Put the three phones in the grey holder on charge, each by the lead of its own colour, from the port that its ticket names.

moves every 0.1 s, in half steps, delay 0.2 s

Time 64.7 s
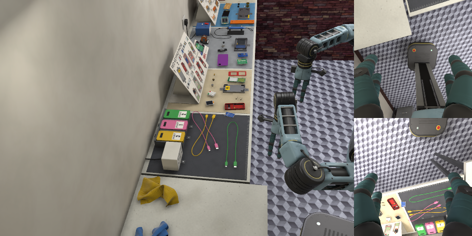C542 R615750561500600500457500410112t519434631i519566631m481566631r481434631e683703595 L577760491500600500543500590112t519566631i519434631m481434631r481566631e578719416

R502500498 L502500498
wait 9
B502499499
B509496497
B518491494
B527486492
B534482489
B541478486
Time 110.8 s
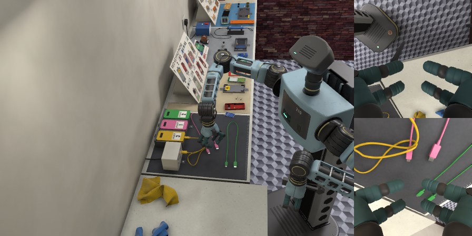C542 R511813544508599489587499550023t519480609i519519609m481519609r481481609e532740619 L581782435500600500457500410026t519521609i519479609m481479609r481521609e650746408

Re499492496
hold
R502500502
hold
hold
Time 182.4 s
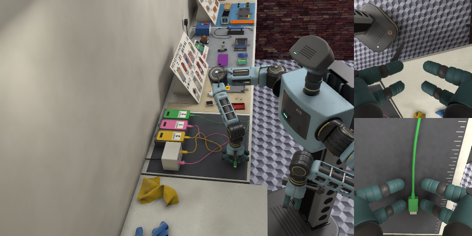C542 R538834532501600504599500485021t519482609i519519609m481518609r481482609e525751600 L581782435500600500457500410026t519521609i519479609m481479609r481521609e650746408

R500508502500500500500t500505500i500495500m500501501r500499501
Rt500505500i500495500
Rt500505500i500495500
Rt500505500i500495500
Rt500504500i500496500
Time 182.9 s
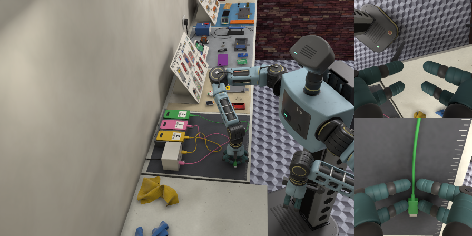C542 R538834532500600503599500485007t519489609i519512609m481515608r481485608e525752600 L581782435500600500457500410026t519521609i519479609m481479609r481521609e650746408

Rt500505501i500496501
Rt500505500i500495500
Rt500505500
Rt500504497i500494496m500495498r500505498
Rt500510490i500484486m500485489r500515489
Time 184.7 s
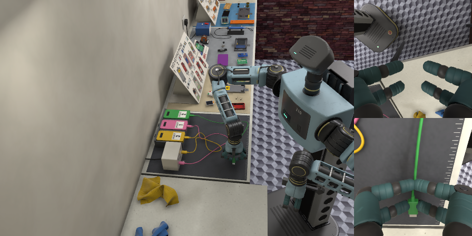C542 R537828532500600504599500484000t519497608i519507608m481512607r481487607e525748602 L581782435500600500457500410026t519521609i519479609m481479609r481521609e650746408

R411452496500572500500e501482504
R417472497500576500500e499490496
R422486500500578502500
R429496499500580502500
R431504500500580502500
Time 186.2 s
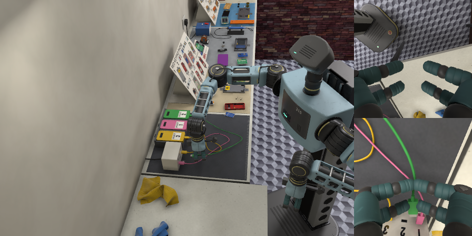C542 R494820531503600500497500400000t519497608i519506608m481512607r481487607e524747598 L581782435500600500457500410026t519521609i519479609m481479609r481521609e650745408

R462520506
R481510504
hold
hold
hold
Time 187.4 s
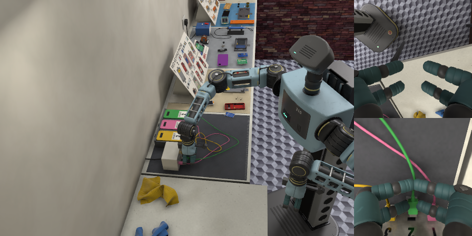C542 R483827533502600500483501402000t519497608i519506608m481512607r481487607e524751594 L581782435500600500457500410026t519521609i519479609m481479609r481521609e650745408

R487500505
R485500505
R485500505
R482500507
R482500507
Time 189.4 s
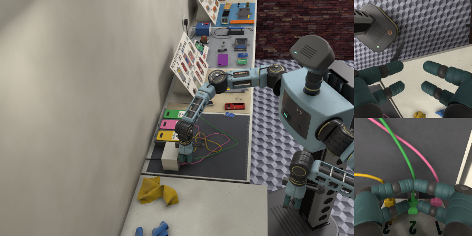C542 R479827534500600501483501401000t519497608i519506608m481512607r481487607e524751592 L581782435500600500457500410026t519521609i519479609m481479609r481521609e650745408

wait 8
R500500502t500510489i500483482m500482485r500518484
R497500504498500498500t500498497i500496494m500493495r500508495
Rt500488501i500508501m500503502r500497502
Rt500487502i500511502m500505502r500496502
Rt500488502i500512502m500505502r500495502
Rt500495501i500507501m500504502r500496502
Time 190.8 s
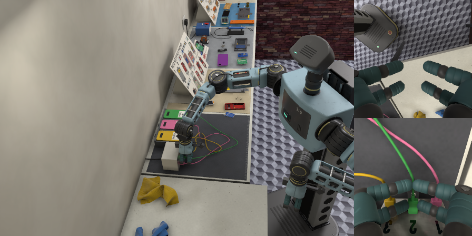C542 R479827534500600501483501401003t519490608i519509607m481514607r481486608e524751592 L581782435500600500457500410026t519521609i519479609m481479609r481521609e650745408

Rt500499500i500502500m500504502r500496502
Rt500501500m500504503
R502500502r500496503
R504496503t500497500i500504500m500509503r500491502
R510480502m500510503r500490502
R518462504t500497500m500510503r500490502
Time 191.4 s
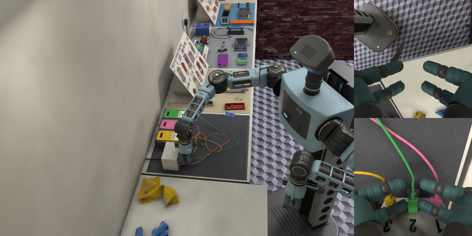C542 R478826534500600501483501401018t519483609i519517609m481516608r481484608e524751592 L581782435500600500457500410026t519521609i519479609m481479609r481521609e650745408

R531438507m500508502
R545416509500496500500m500501500r500500501
R566398516500486500500m500497498r500503499
R583388521500470500500m500495498r500504499
R598386531500458498500r500503499
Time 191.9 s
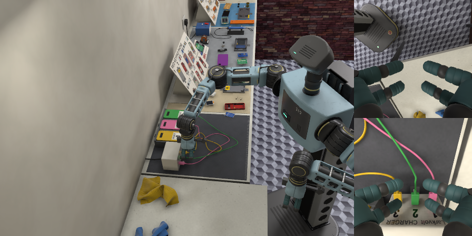C542 R483817535500600501484501401026t519479609i519521609m481526611r481475610e524747597 L581782435500600500457500410026t519521609i519479609m481479609r481521609e650745408

R605392536502452498500
R602404538502456498500m500499500
R597418536502464498500
R579436531
R562452525500486498500
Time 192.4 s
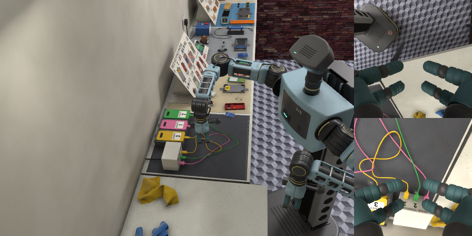C542 R501796540499600501510501400026t519479609i519521609m481521609r481478609e528739610 L581782435500600500457500410026t519521609i519479609m481479609r481521609e650745408

R539470516
R523482509
hold
hold
hold
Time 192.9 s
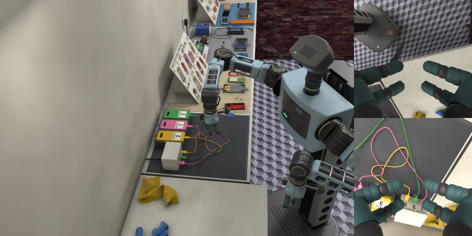C542 R511789544499600501518501402026t519479609i519521609m481521609r481478609e532736617 L581782435500600500457500410026t519521609i519479609m481479609r481521609e650745408

hold
hold
hold
hold
hold
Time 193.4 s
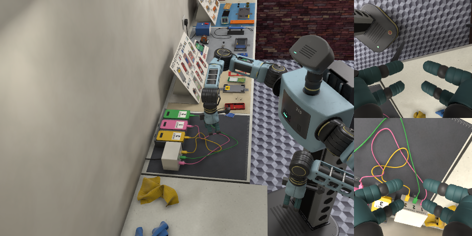C542 R511789544500600501518501402026t519479609i519521609m481521609r481478609e532736617 L581782435500600500457500410026t519521609i519479609m481479609r481521609e650745408

hold
hold
hold
hold
hold
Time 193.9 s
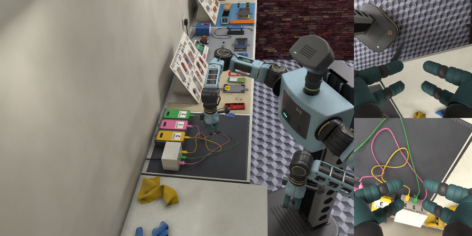C542 R511789544500600501518501402026t519479609i519521609m481521609r481478609e532736617 L581782435500600500457500410026t519521609i519479609m481479609r481521609e650745408

done
